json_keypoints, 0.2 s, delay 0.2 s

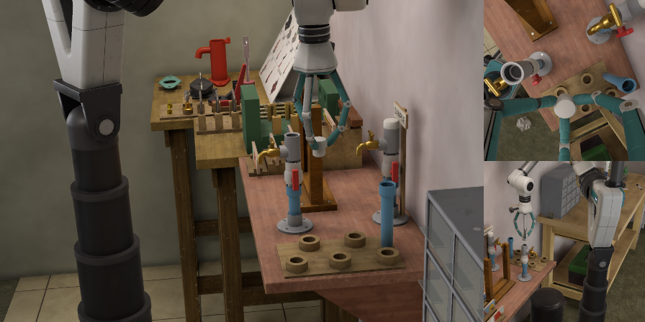R 333 -328 1020, 1 -1 -100, 1 -100 1, 25, tips 0 -18 197, 17 10 198, -16 10 198. Base. Camera -636 -1492 1550, 52 78 -35, 82 -57 -5
{"arm": {"points": [331.9, -326.7, 1139.6, 332.4, -305.9, 1019.3, 332.9, -350.9, 1020.0], "thumb": [0.0, -17.7, 196.6], "index": [17.0, 10.3, 198.3], "middle": [-16.3, 10.0, 198.3]}, "base": [0.0, 0.0, 0.000]}

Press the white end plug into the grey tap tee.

{"arm": {"points": [335.4, -244.3, 1175.0, 334.1, -209.6, 1054.5, 338.1, -282.4, 1055.6], "thumb": [0.0, 18.2, 180.7], "index": [-34.3, -18.9, 166.3], "middle": [35.6, -19.2, 166.3]}, "base": [0.0, -0.1, 0.000]}
